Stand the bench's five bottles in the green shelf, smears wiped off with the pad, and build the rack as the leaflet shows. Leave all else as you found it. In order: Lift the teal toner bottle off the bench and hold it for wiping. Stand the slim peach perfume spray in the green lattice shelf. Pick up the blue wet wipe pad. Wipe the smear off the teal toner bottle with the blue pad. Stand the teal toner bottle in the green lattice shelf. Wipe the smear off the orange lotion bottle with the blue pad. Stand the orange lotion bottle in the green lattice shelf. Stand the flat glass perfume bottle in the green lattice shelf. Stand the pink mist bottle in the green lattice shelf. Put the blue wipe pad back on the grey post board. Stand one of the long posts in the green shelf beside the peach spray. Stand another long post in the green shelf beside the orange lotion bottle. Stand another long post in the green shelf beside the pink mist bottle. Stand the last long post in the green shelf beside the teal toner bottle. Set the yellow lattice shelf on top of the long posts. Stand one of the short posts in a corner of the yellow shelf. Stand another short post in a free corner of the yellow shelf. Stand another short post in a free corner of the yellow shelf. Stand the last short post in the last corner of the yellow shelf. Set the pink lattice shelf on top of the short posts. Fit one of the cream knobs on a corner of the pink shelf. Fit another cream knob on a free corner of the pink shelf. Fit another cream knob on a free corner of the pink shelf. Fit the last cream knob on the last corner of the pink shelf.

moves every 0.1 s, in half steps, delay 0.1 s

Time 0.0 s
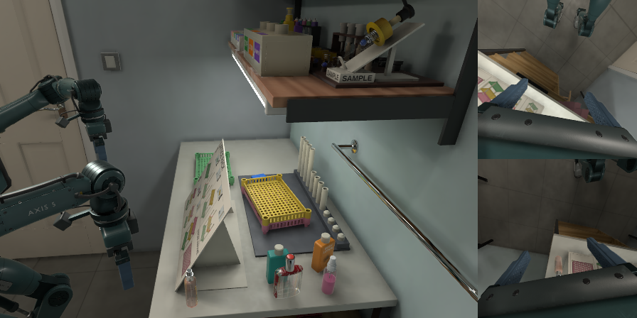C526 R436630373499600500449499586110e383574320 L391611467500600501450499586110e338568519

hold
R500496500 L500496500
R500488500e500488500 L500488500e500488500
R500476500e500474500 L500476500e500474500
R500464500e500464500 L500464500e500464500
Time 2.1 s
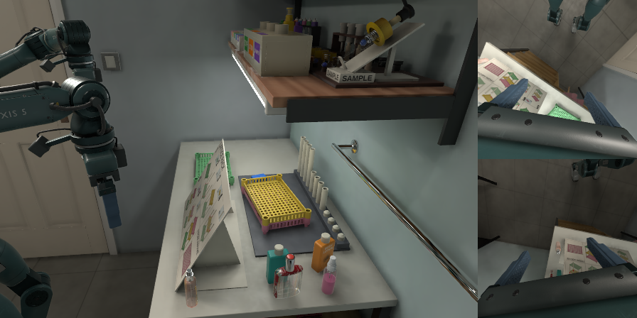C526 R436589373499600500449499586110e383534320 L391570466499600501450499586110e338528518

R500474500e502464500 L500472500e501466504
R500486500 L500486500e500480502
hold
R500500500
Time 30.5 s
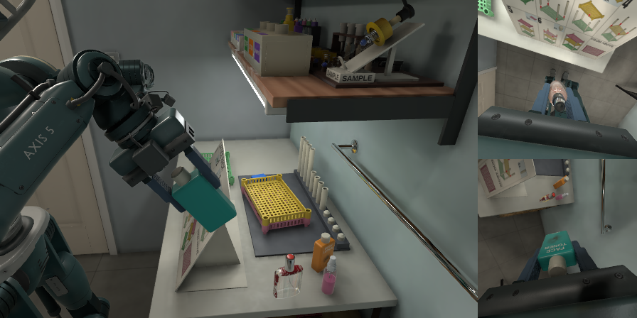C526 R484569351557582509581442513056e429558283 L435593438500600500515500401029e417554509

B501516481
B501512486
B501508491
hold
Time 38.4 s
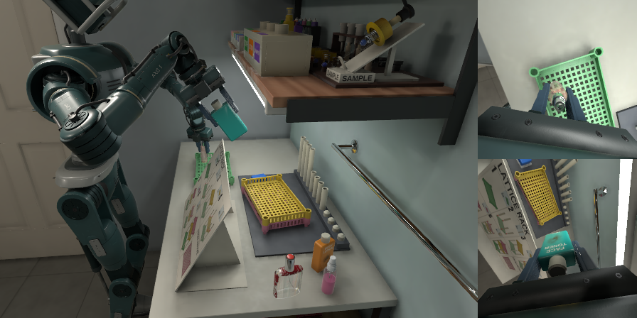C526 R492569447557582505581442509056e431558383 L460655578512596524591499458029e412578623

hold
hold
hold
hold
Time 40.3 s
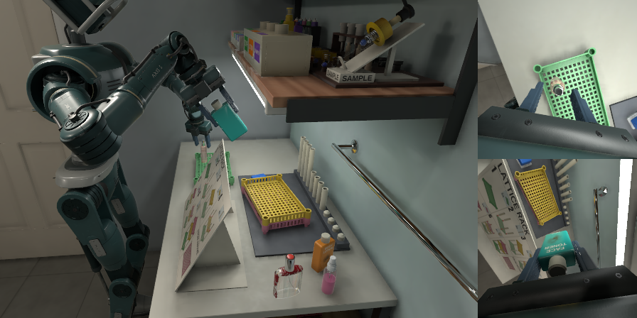C526 R492569447557582505581443509056e431558383 L459644575512596524591499458053e413575624

L528448465502512500500
L560468444504524500500e567492457
L581488438506530499500
L587506441506534497500
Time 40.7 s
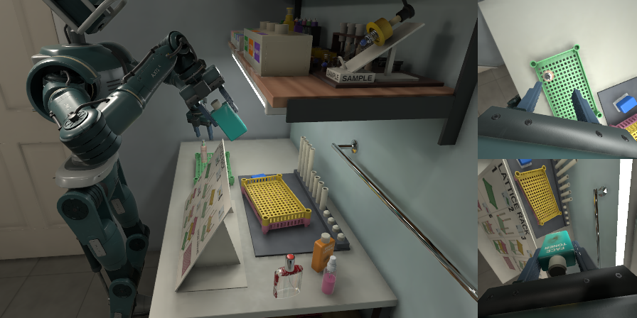C526 R492569447557582505581443509056e431558383 L466632566515596525585500448058e424572617

L586522447507534495500
L588532451507534493500
L588534449507534491500
L588534445507532489500
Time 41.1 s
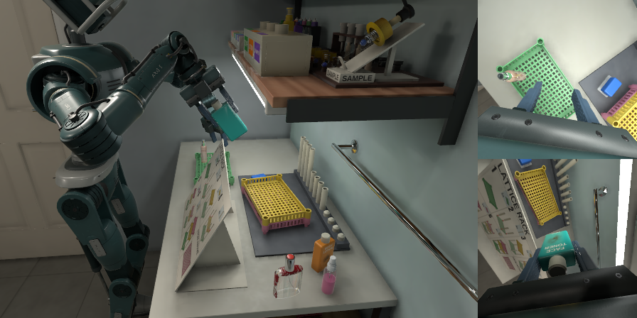C526 R492569447557582505581442509056e431558383 L485637555524594525570500429058e435575604

L586534445507532489500
L586534445507532489500
L586532443505528488500
L582530442505526488500
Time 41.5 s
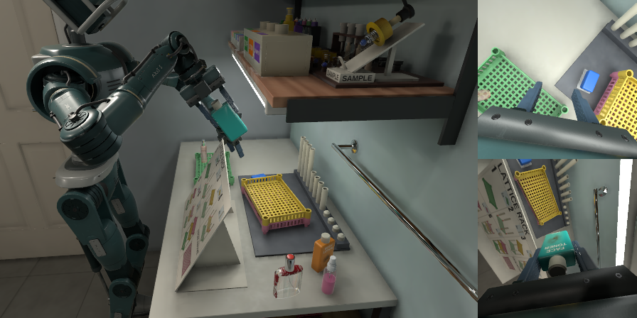C526 R492569447557582505581442509056e431558383 L504644543537590523552500415058e443578589

L572528447505522490500
L561524454503516492500
L546518467501512494500
L530512479501508494500
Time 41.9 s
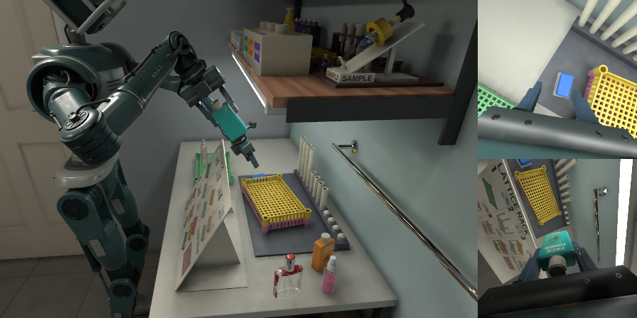C526 R492569447557582505581443509056e431558383 L518649532545587519539500408058e446580575

L515506492500504496500
hold
hold
hold
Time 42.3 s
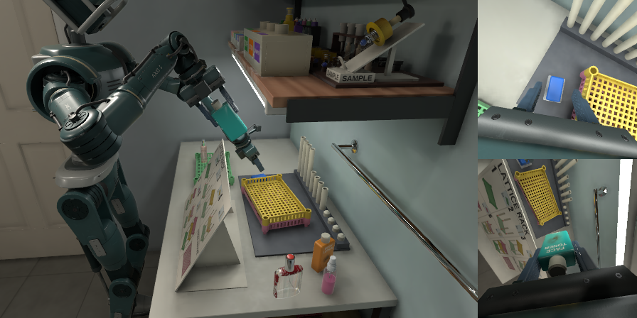C526 R492569447557582505581442509056e431558383 L521650530547586519537500407058e446580573

L504528502
L510554503
L510558503
L508544503
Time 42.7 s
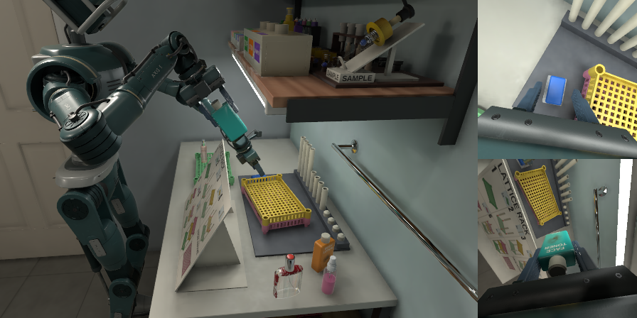C526 R492569447557582505581443509056e431558383 L523657530547586518537500407058e446583570

L504534504
L502526502
L502518502
L502510500
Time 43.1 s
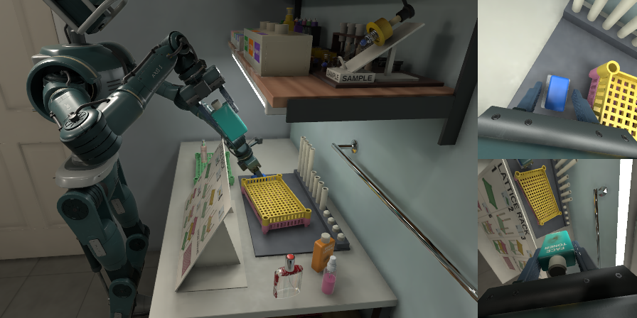C526 R492569447557582505581442509056e431558383 L523664531547586518537500407058e445587566

hold
hold
L500500500500500500460
L500500500500500500460
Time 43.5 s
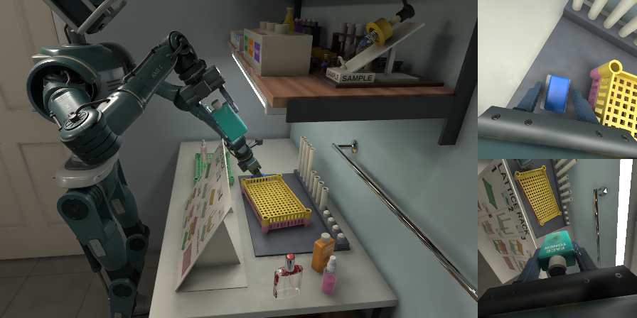C526 R492569447557582505581442509056e431558383 L524665531547586518537500407053e444588565

L500500500500500500460
L500500500500500500460
L500500500500500500464
hold
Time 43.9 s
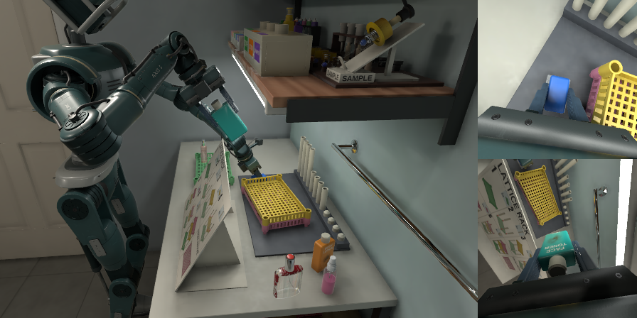C526 R492569447557582505581443509056e431558383 L524665531547586518537500407035e444588564

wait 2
R481510526513496509500 L500492500
R460524554526494517500 L500482500
R444534573530492521500 L500468500
R435540580530492521500 L494458501500502502500
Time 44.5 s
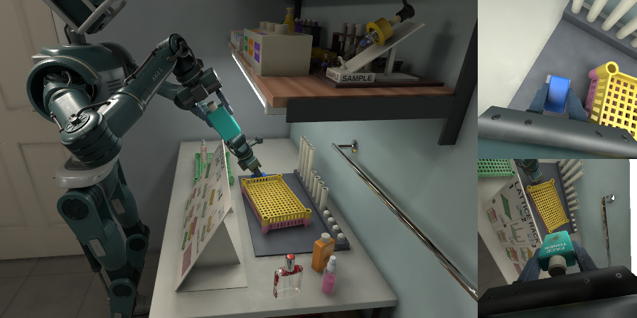C526 R486573454550585517586449504056e431559383 L524663531547586518537500407035e445587565

R433548581530492521500 L458456514499504508500e503470567
R436556578530492521500 L419460526496508516500
R438562574530492523500 L398464532494510519500
R445566569530494523500 L396464531494510521500
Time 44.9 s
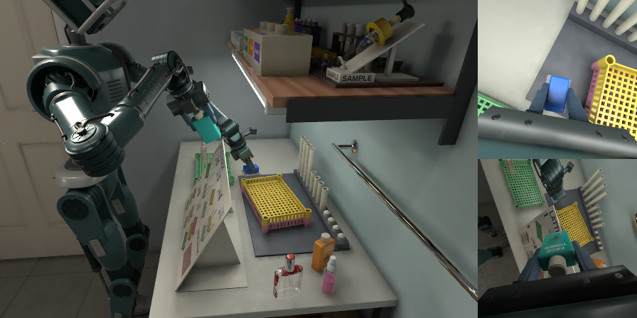C526 R472584471534586538593463500056e431565384 L512654534542590515533501406035e445581579

R451572563530496523500 L396464531496510522500
R454580559530498523500 L396462531496510522500
R456586554528502523500e474540495 L396462531496510522500
R455590546528506523500 L394462531496512522500
